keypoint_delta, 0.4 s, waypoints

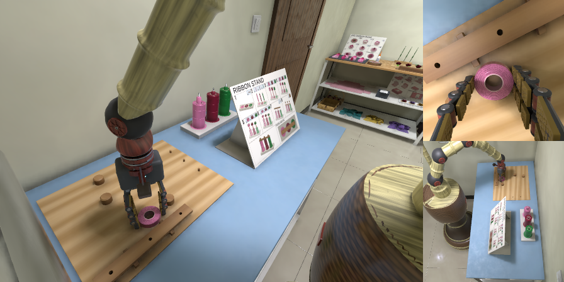R -139 453 331, 1 100 0, -90 1 -43, 56. Base. Camera 1262, 3 55 83, 100 -5 0

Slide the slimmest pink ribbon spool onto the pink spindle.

R502452515492499496507499503 B500500500
